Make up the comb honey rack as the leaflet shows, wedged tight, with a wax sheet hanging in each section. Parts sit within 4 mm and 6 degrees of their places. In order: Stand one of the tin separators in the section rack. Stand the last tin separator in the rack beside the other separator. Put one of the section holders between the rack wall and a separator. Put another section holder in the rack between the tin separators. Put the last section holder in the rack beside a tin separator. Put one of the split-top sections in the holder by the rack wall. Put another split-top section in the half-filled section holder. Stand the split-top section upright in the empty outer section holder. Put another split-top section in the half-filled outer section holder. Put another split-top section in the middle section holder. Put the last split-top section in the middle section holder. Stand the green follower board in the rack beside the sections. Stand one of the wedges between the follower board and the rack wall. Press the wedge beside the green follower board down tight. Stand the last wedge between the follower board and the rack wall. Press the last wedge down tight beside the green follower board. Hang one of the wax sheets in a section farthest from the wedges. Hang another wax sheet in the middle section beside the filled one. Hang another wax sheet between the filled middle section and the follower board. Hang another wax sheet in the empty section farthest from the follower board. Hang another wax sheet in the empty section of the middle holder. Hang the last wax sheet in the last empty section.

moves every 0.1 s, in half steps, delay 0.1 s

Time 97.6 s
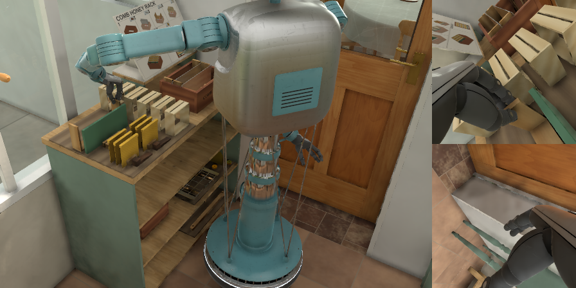C536 R615807641538552424577527558096t515488623i521606624m504606625e603706665 L402729635500600499449499414002t515463624i524446626m507445625e421645566

L501470504484500511500
L500458502484500511500
L500430502489500508500
L503402504494500503500
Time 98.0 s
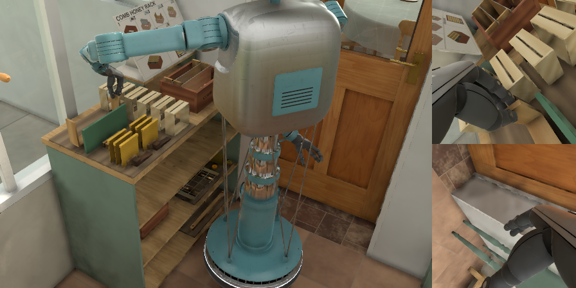C536 R615807641539552424577527558096t515488623i521606624m504606625e603706665 L402722635493599488449486415002t515464625i524447626m507446625e421643565

L517396517
L534408535498500500500
L555434554
L574460567498500500500
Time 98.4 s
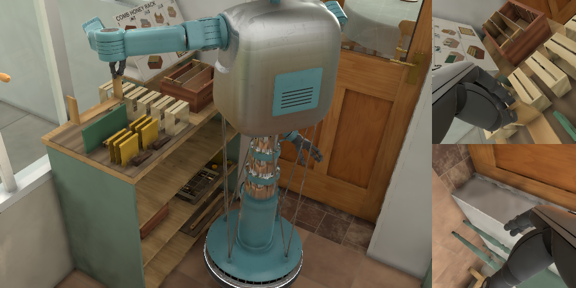C536 R615807641538552424577527558096t515488623i521606624m504606625e603706665 L407701640491599486449484415002t515464625i524447626m507446624e422639563

L583482573496500501500
L587496573e487512555
L589500572
L589498572500500500500
